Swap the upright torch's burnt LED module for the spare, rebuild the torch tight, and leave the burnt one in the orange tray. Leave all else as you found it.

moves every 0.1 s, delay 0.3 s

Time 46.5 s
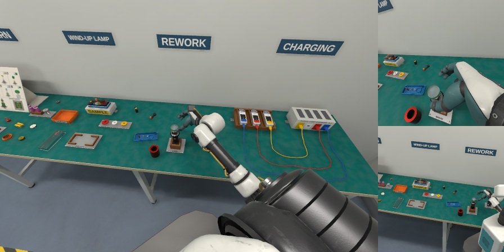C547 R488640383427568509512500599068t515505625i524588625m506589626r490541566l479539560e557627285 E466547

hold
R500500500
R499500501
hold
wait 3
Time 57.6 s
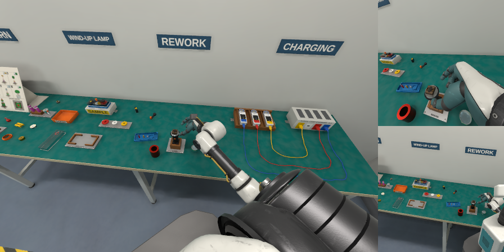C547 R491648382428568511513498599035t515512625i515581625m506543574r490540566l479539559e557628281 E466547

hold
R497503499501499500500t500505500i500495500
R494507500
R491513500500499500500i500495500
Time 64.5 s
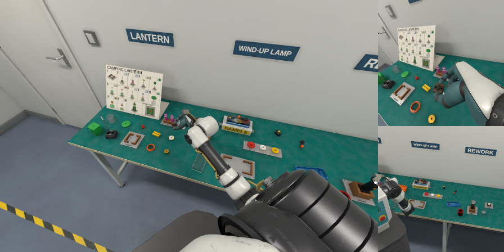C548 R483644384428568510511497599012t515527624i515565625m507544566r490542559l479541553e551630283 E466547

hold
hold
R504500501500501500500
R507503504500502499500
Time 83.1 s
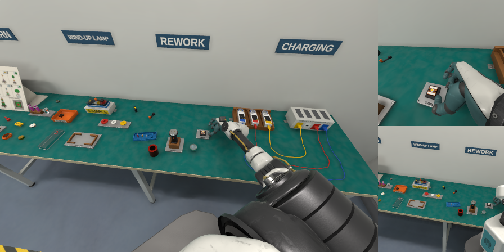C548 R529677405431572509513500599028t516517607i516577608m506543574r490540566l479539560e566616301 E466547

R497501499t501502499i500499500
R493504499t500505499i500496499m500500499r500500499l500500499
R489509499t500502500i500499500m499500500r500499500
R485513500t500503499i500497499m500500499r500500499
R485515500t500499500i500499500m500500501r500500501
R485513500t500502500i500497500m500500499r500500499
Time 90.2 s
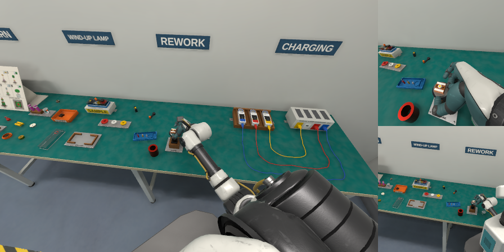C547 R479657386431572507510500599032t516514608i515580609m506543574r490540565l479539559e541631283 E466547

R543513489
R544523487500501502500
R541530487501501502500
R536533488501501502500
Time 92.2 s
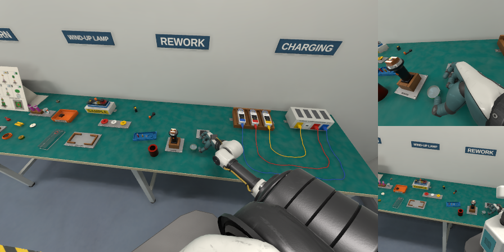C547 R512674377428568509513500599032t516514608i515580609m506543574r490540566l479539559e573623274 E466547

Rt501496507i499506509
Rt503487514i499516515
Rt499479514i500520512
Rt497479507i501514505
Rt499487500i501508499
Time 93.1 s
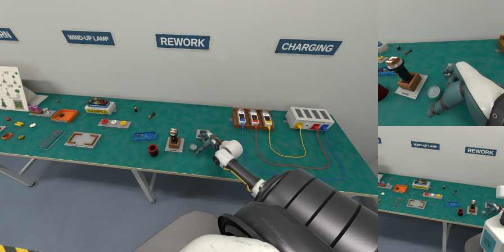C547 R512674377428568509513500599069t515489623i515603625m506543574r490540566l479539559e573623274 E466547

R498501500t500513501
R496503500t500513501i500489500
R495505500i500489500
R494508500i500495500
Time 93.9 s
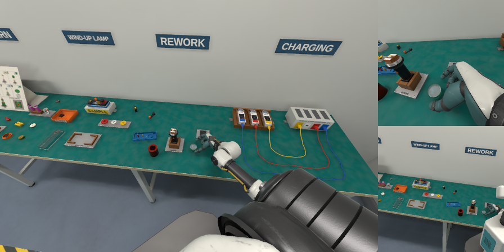C547 R511677377428568509513500599045t515504625i515584626m506543574r490540566l479539559e570624274 E466547

R496505500t500501500i500499500m500501500r500500501l500500501
R496505500t500506500i500496500r500500499l501500500
R496504500t500503500i500503500m500500501r500500501l500500501
R495504500i500502500
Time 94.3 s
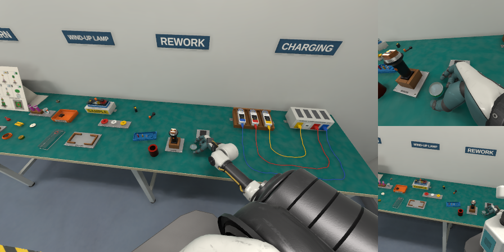C547 R509680377428568509513500599036t515509624i515578625m506543573r490540565l478539559e567626275 E466547

R495504500t500504500i500495500
R496504500t500505500i500495500
R498502500i500495500
Rt500504500i500495500
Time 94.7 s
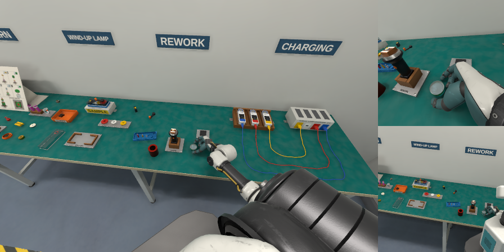C547 R507682377428568509513500599034t515513624i515580625m506543574r490540566l478539560e564627275 E466547

R499499499t500504500i500495500
Rt500504500i500495500
Rt500501500i500499500
Rt500504499i500495499m500500499r500500499l501500499
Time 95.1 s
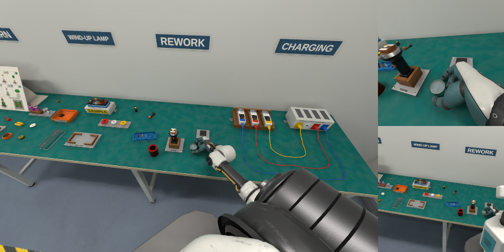C547 R507684377428568509513500599024t515518624i515572625m506543574r490540566l478539560e563628275 E466547

R499496500t500509498i501491498m500500497r500500497l501500497
R499492500t500512498i501488497
R497484501t501511498m500500497r500500497l501500497
R494476502t501511498m500500497r500500497l501500497
R489465504m500500497r500500497
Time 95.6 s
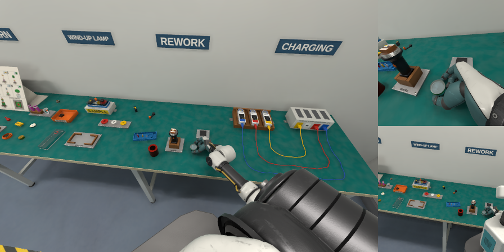C547 R507684377428568509513500599022t515520624i515571625m506543573r490540565l479539559e563628275 E466547

R483456506m500500497r500500497l500500498
R479450508m500500497r500500497l500500498
R477449509
R477450509i502489498m500500497r500501498l500501498
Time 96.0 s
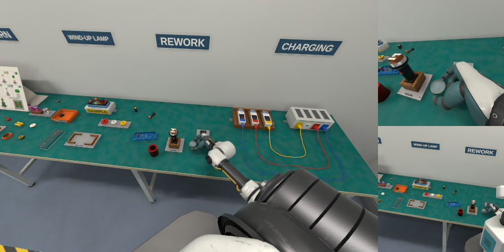C547 R505676378428569509513500599021t515520624i515570625m506543569r490540561l479539555e565627275 E466547

R477452508
R480459507
R486471505m500501498r499501499l500501499
R492483503
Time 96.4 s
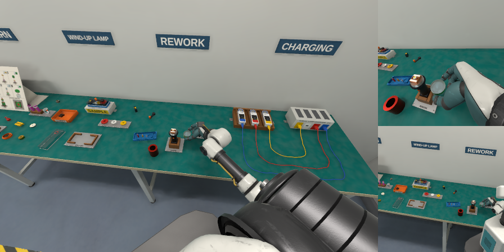C547 R497657382428569510513500599021t515520624i515570625m506543566r491540558l479539553e563627279 E466547

hold
R498497499500500501500m500501500r500501499l500501499
hold
hold
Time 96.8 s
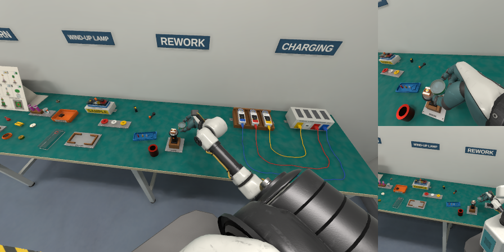C547 R492645384428569509513500599022t515520624i515570625m506544563r490541557l478541551e560627284 E466547

hold
hold
R500499499
hold
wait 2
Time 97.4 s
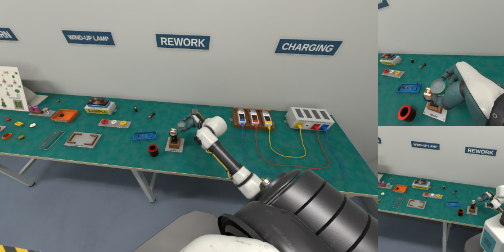C547 R491644384427568509513500599022t515520624i515570625m506545563r490542556l478542551e559627284 E466547

R493499500
R486499501
R477499502
R473499503t502511498r500501500
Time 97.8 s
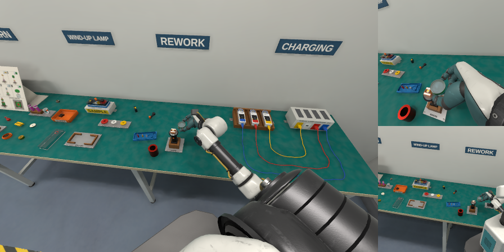C547 R491645384427568509513500599022t515520624i515570625m506545563r490542556l478542551e560627284 E466547

R475504502
R483508501
R492510500
R498507500
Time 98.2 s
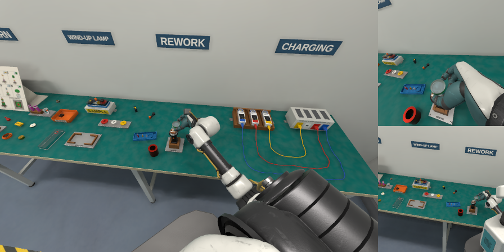C547 R483645385427568509513500599022t515520624i515570625m506545563r490543556l478542551e550629284 E466547

R500506500
R499505499
R499503499
hold
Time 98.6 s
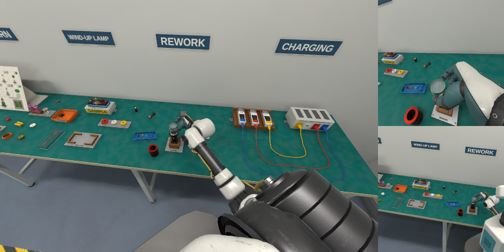C547 R480648386427568509513500599022t516521624i515570625m506545563r490543556l478542551e544631283 E466547

R500499499
hold
hold
Rt500506499i500494499
Rt499500500i500499500
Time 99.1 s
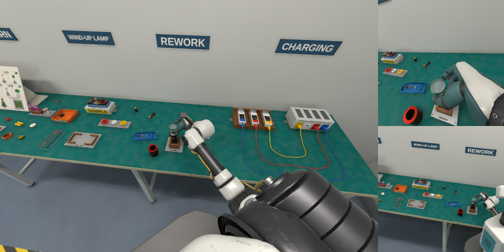C547 R480650386427568509513500599022t516520624i515570625m506545563r490543556l478542551e544631283 E466547

Rt500498500i500502500
Rt500496500i500504500
Rt500491500i500511500m500499503r500499502l500499501
Ri500510500m500499506r500500504l501498505
Rt500496500m500500506r500499504l500499504
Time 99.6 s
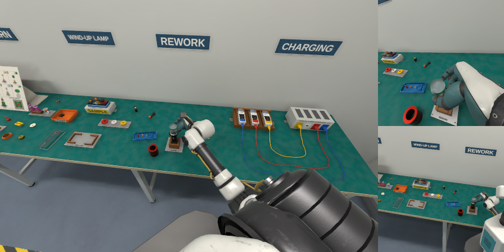C547 R480650386427568509513500599024t516519624i515571626m506545563r490543556l478542551e544631283 E466547

Ri500502500m500500506r500497504l501498504
Rm500499505r500498504l500499504
Rm500499504r500498503l501499504
R500496499r500500502
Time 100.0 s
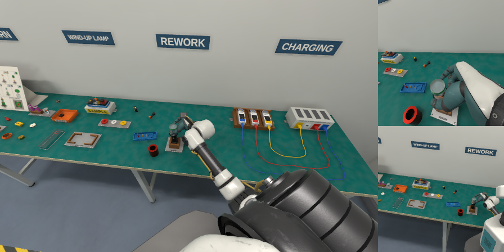C547 R480650386427568509513500599037t515511624i515582626m506544568r490542560l478540554e544631283 E466547

R503492499r500500502
R505488498500500499500m500500501
R505486497500499499500r500500502l500500501
R499486496500495496500
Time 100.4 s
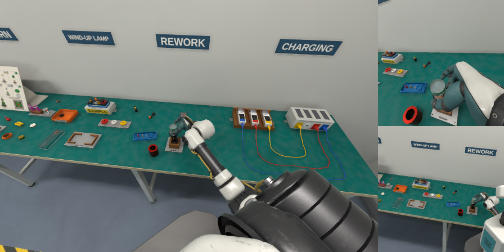C547 R480650386427568509513500599037t516511624i515583626m506543574r490540564l479539559e544631283 E466547

R491487495500490493500
R482489494500485489500
R476492492500481487500
R472496491501479485500
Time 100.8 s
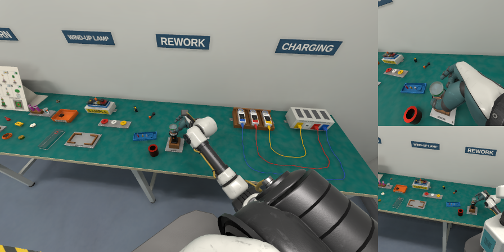C547 R482646385429569508511500599037t516511624i515583626m506543574r490540566l479539560e547630284 E466547

R472499491502478484500
R472502491504478484500
R473504490505478484500
R473507490506478485500
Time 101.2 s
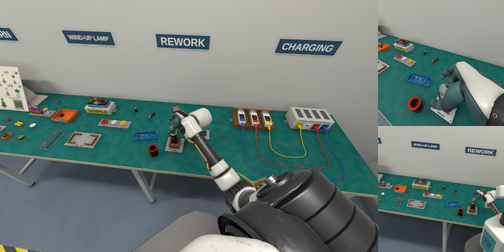C547 R474644382441580493488500599037t516511624i515583626m506543574r490540566l479539560e539629290 E466547

R474510490507478486500
R475513490508478486500
R476517489509478487500
R477520490510478487500
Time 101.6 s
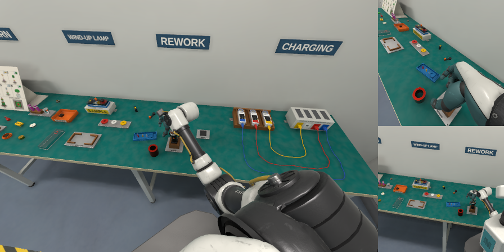C547 R465646378463591484459500591037t516511624i515583626m506543574r490540566l479539560e524627294 E466547

R478525490511478488500
R480528490511479490500
R483530491511481492500
R488527493509486494500
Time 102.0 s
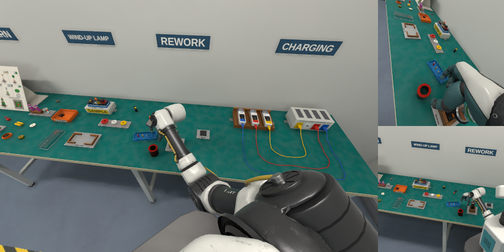C547 R456653375484598486434500575037t516511624i515583626m506543574r490540566l479539560e512625293 E466547

R493521495506492496500
R498512497503496498500
R500504499
R500500499
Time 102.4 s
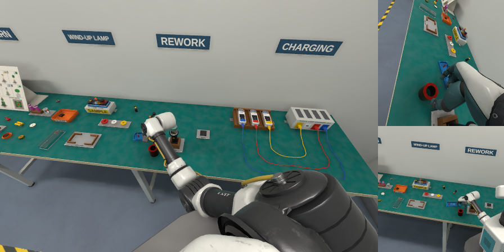C547 R451664373498600496418500558037t516511624i515583626m506543574r490540566l479539560e505624290 E466547

hold
hold
hold
hold
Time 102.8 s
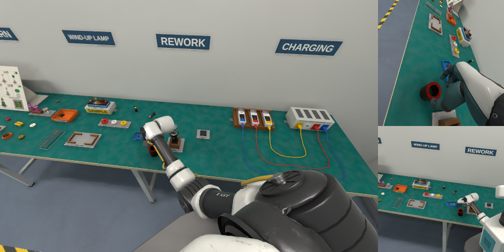C547 R450669372500600500415500553037t516511624i515583626m506543574r490540566l479539560e505624290 E466547

R500497499
hold
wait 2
Rt499500500
Rt499497501i501503501m500500504
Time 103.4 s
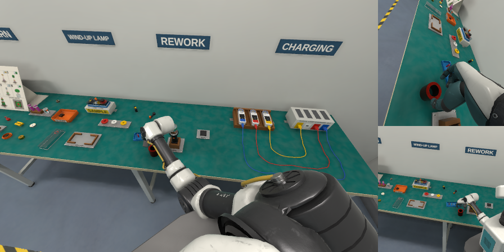C547 R450668372500600500415500553037t516511624i515583626m506543574r490540566l479539560e505624290 E466547

Rt499490501i503511501m499505522
Rt500483500i505517500m498527543
Rt500481498i506515498m498552543
Ri506511498m499551525
Rm503536506
Rm502516500
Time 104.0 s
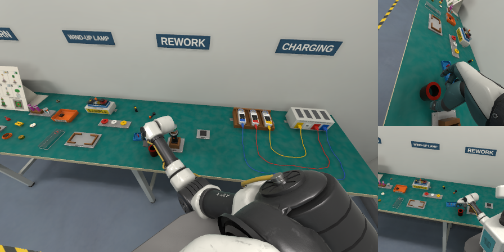C547 R450668372500600500415500553056t515501625i518594627m505550601r490540566l479539560e505624290 E466547

Ri500501500
hold
hold
R500500498t500516501i500489501m500489500
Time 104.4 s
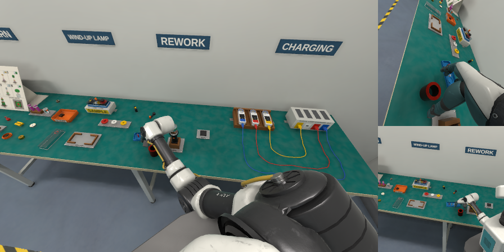C547 R450668372500600500415500553096t515488623i524605624m506604625r490540566l479539560e505624290 E466547

R500502498i500487501
R500507498t500513501i500488500m500489500
R501511498t500505500i500490500m500489500
R501514498t500506500i500496500m500490500
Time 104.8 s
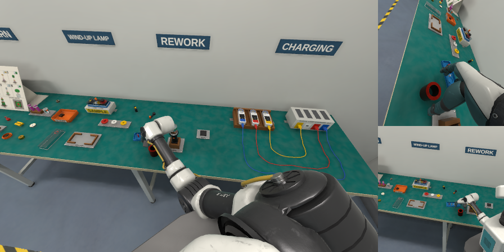C547 R450669372500600500415500553086t515497625i524598626m506599626r490540566l479539560e505624290 E466547

R501513499i500496500m500495500
R500512499t500502500i500500499
R500509499t501507500i500496500m500497499r500501498l500501498
R500508499t500504500i500495500m500495500r500501500l500501500
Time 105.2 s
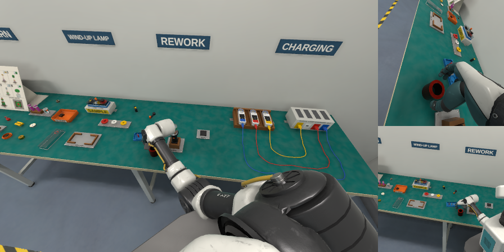C547 R450674372500600500415500553064t515507625i524587626m506586626r490540566l479539560e505624289 E466547

R500508499t500504500i500495500m500495500
R500507499t500503500i500495500m500495500l500500501
R499504499t500504500i500495500m500495500
R500501499i500495500m501495500
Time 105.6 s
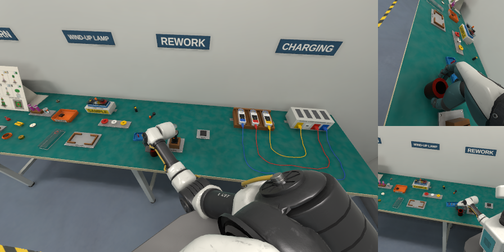C547 R450677372500600500415500553055t515513625i524583625m506583625r490540565l479539559e505624290 E466547

Rt500498500i500495500m501495500
Rt500501500i500499500m500499500
Rt501510499i500497500m500497499r500500499l501500499
Rt501520497i499494499m499494498r500500497l501500497
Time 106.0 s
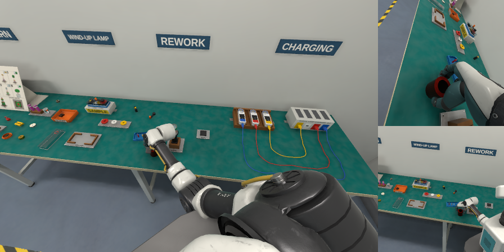C547 R450680372500600500415500553047t515515625i524577625m506577625r490541566l478539560e505624290 E466547

Rt502523495i499490498m500491497
Rt501521496r500500497l500500497
Rt501522495i499488498m500488497r500500497
Rl500500498
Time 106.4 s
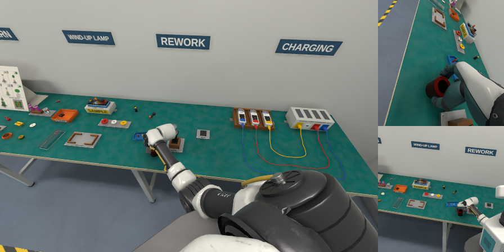C547 R450680372500600500415500553044t515517624i524576626m506576625r490541564l479540558e506624290 E466547

R499496499r499500497l501501498
R499491499
R500482499r500501497l500501498
R503472500500501500500
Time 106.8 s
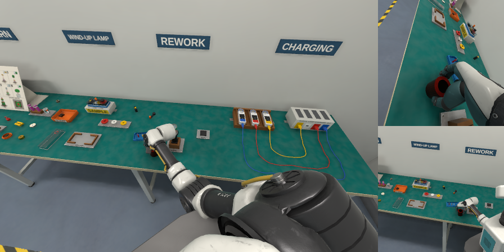C547 R450680372500600500415500553043t515517624i524576625m506575625r491540561l479540555e506624290 E466547

R506462502500503500500r500501498l500500498
R510453504500505500500
R513448506500506500500
R515445507500507500500m500489497r500501499l500501499
